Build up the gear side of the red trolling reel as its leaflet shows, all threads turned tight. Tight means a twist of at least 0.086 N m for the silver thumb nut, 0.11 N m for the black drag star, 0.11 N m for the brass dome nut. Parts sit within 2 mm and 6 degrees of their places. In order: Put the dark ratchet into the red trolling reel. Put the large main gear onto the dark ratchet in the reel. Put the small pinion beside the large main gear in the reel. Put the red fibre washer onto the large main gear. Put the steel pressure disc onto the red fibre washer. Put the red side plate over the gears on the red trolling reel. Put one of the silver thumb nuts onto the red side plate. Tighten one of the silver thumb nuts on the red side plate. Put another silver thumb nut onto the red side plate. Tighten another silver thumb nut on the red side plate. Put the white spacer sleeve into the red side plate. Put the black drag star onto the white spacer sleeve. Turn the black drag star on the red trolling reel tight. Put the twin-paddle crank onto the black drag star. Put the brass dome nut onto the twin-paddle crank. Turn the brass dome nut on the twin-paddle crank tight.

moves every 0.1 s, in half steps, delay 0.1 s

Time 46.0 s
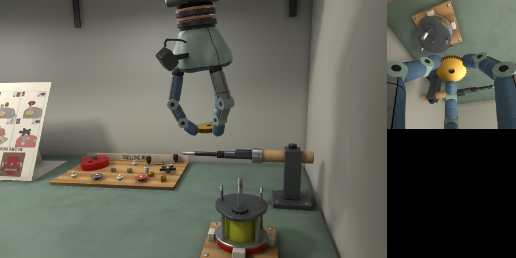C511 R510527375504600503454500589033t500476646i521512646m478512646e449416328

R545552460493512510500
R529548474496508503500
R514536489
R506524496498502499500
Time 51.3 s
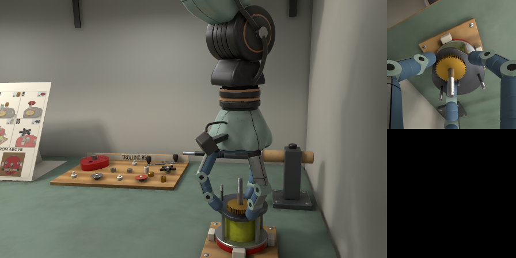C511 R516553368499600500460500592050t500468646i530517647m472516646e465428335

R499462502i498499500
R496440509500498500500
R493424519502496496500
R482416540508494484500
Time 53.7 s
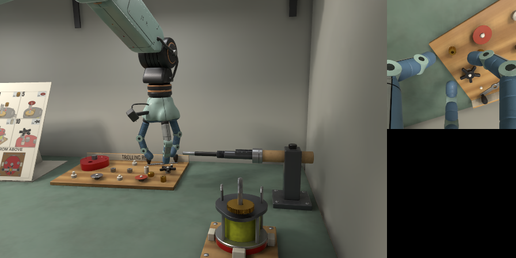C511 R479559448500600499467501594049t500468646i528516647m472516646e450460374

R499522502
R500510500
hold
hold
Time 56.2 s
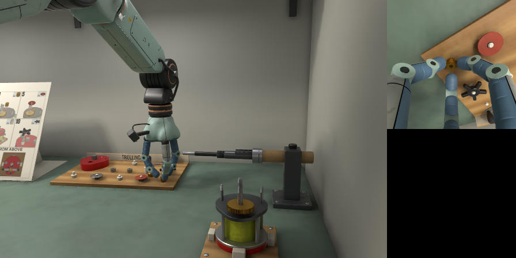C511 R479569448499600500468500595018t500483647i515509647m485509646e451465376

R500506500
R500506500
R500506500
R500504500
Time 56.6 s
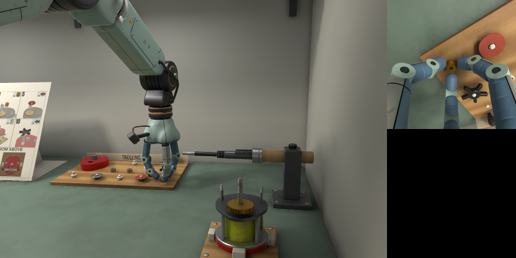C511 R479570448499600500468500595018t500483647i515509647m485509646e451466377

hold
hold
Rt500505500i495497500m504498500
hold
Rt500506500i495497500m504498500
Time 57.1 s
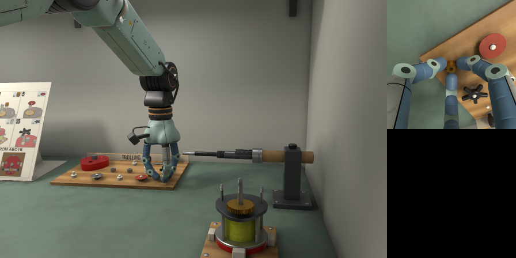C511 R479570448499600500468500595012t500486647i512507647m487507647e451466377

Rt500506500i495497500m504498500
Rt500500499i499499499m504497500
Rt500504498i494497497m504498498
R500502500t500510494i487493492m511494493
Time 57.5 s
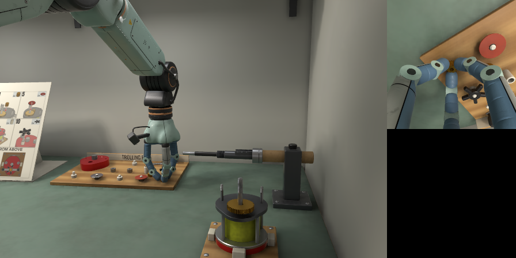C511 R479570448499600500468500595009t500487647i511506647m489506647e451466377

Rt500515492i482490488m516491489
Rt500512494i485492491m512492492
R500494500t500511495
R500490500
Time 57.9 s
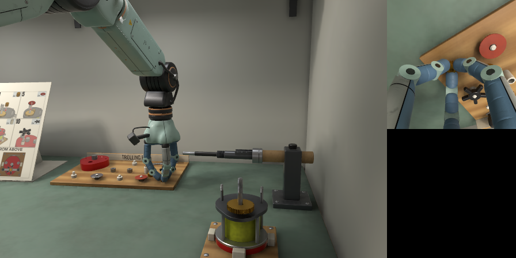C511 R479570448499600500468500595006t500489646i510506647m490506646e451466377

R500484500i486492492
R500480500
R500476500
R500474500
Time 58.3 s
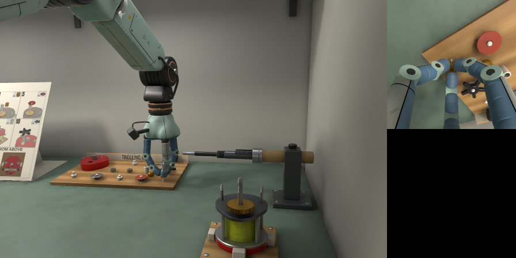C511 R479566448499600500468500595006t500489647i510506647m490506646e451463376

R500476500
R500480500
R500488500
hold
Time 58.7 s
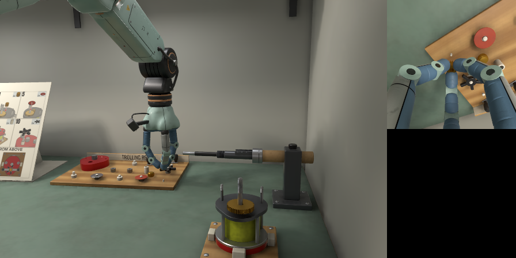C511 R479562448499600500468500595006t500489647i510506647m490506646e451461375

hold
R503482499
R505462494501502498500
R512444486509506496500
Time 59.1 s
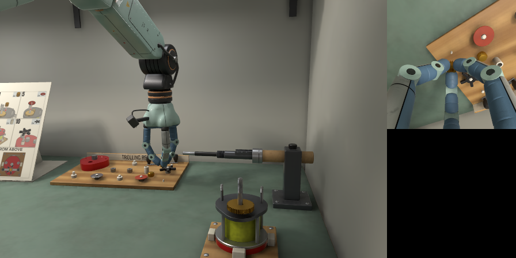C511 R479558448500600500469500595006t500489647i510506647m490506646e450459374

R519432480521510493500
R524428474532516489500
R527430469538520487500
R528434467541522485500
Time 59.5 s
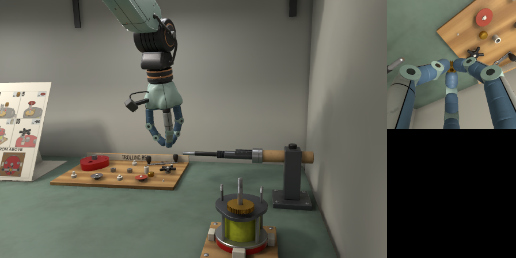C511 R485543443509597522479481596006t500489647i510506647m490506646e448438360

R528440467543524486500
R527442464542526487500
R531442460540528491500
R534438450532534498500
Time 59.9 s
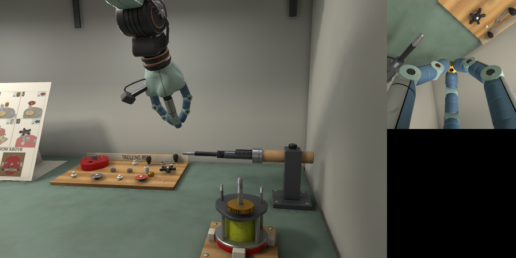C511 R491529436525584548494452588006t500489647i510506647m490506646e444423344

R537436438526540506500
R536444428518544513500
R536458415512546517500
R534480410508546520500t500512494i486491491m513492492
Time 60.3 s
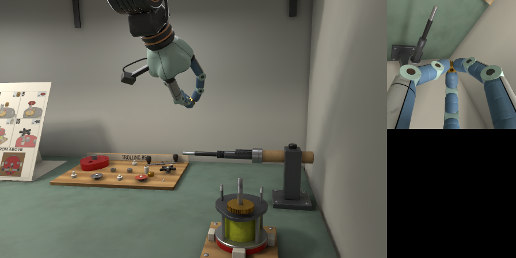C511 R499517420534579550525441576006t500489647i510506647m490506646e439414330

R534498410507546521500t500513493i484490490m514491491
R534510419497544523500t500515492i482489488m516490489
R531518428488540525500i481489487m517489488
R529522436481536529500
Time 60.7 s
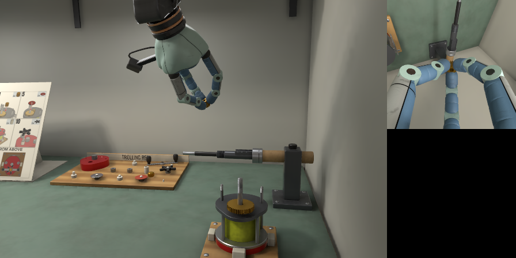C511 R506518402535586538559449562006t500489647i510505647m491506646e439412325

R529524443476534530500m516489489
R529526447473532531500t500513493i484490490m514491491
R528530449473532531500t500514492i482490488m515490490
R527538446475530532500t500515492i481489488m516489489
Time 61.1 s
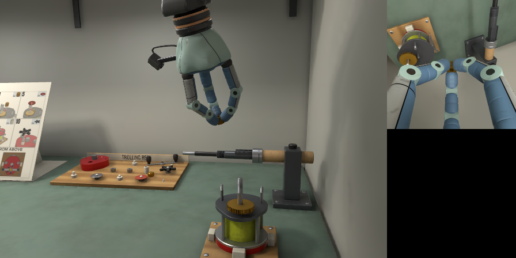C511 R512524389519597514583476551006t500489647i510505647m491506646e446416329

R527546446479528534500t500513493i484491490m513491491
R528558449485524526500t500511494i486492492m511492493
R525568454489520517500
R515564470496512507500
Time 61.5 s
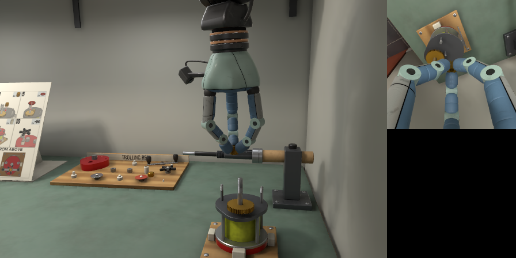C511 R517537377501600500593500536006t500489647i510505647m490506646e459423334

R506554483499506502500
R502540492
R501526498
R500512500
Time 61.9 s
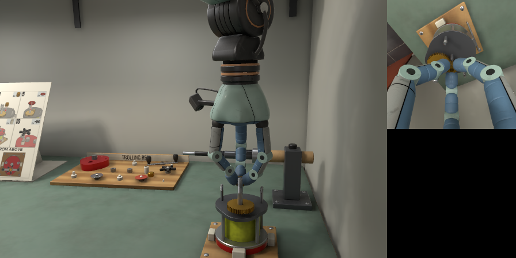C511 R518546374500600499594501533006t500489646i510505647m490506646e463427336

hold
hold
R500500500
R501502498
R503506499
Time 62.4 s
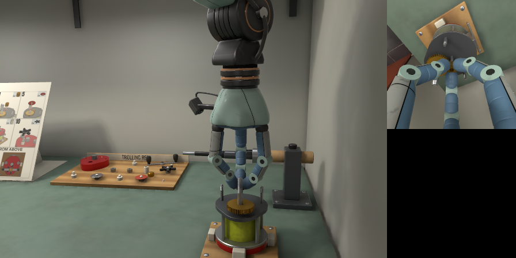C511 R518546374500600499594501534006t500489646i510505647m490506646e463427336

R503508499
R501510498
R500510500
R500510500
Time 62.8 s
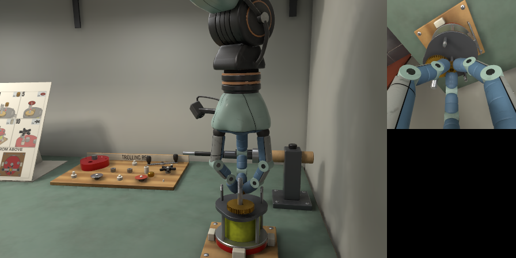C511 R518549374500600499594501534006t500489646i510505647m490506646e464428337

R500508500
R500510500
R500512500
R500510500
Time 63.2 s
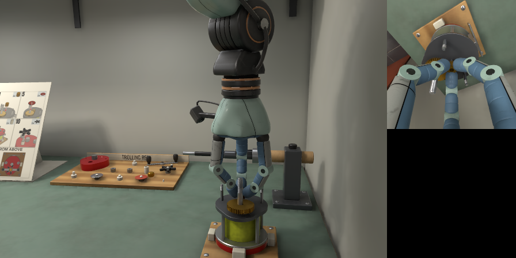C511 R518551374500600499594501534006t500489646i510505647m490506646e465429338

hold
R500500500t501512494i484491490m512490492
Ri483490489m513490491
hold
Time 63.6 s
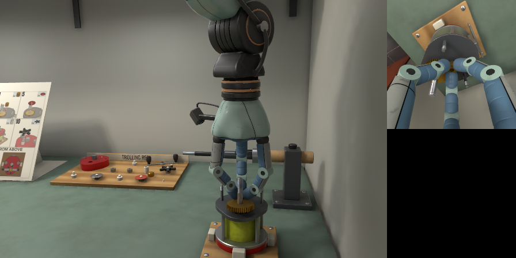C511 R518551374500600499594501534006t500489646i510505647m490506646e465429338

Rt501513493
Rt501513493
hold
Rt501510495i487493492m510493493
R501500498t500503499i495497498m504497498
Rt500499500i501500500m499500500
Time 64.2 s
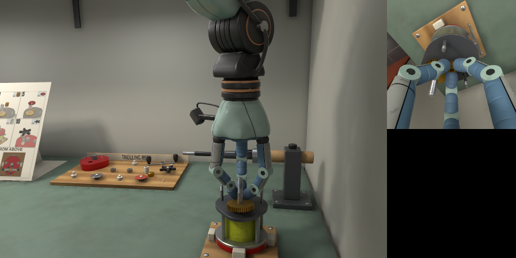C511 R518551374500600499594501534006t500489646i510506647m490506646e465429338

Rt500497500i503501500m497501500
Rt500495500i504502500m496502500
Rt500487500i510506499m489506500
Rt500486500m492505500
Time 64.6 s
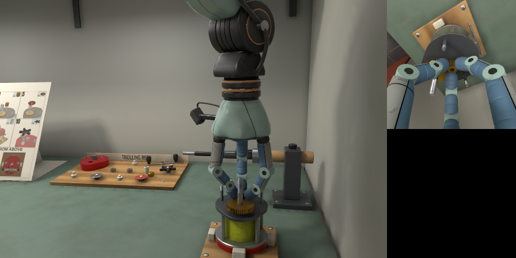C511 R518551374500600499594501534014t500486646i514507647m487508646e465429338

Rt500487500i506504500
hold
Rt500501500
Rt500504501i499500500m500500501
